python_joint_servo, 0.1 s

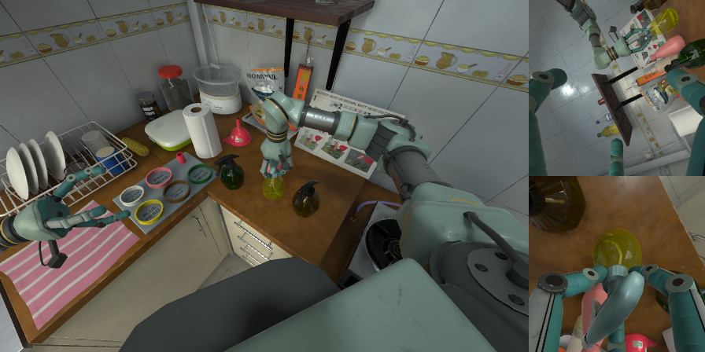R joints 70 42 -72 95 -143 117 139, 521 -242 157, 0 1 -100, 61 79 0, 28, tips 0 -21 146, 18 13 146, -20 11 147. L joints 38 60 -46 94 -42 71 68, 471 198 298, 9 -100 0, 0 0 -100, 120, tips 0 68 147, 59 -34 146, -59 -34 146. Torso joints 500. Base. Head -22 49. Camera 99 -29 673, 61 -25 -75, -38 -92 0
right.servo_j([1.228, 0.732, -1.263, 1.666, -2.498, 2.041, 2.431])
right.gripper.move(0.028)
right.move_thumb(0.000, -0.021, 0.146)
right.move_index(0.018, 0.013, 0.146)
right.move_middle(-0.020, 0.011, 0.147)
left.servo_j([0.668, 1.050, -0.799, 1.642, -0.730, 1.232, 1.195])
left.gripper.move(0.120)
left.move_thumb(0.000, 0.068, 0.147)
left.move_index(0.059, -0.034, 0.146)
left.move_middle(-0.059, -0.034, 0.146)
torso.move(0.500)
base.move(0.000, 0.000, 0.000)
head.move(-0.390, 0.850)

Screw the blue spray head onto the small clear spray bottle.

right.servo_j([1.244, 0.732, -1.270, 1.671, -2.490, 2.047, 2.400])
right.gripper.move(0.013)
right.move_thumb(0.000, -0.005, 0.139)
right.move_index(-0.002, 0.002, 0.134)
right.move_middle(0.005, -0.002, 0.134)
left.servo_j([0.665, 1.045, -0.801, 1.650, -0.730, 1.219, 1.199])
left.move_middle(-0.058, -0.034, 0.147)
base.move(0.000, 0.000, 0.001)
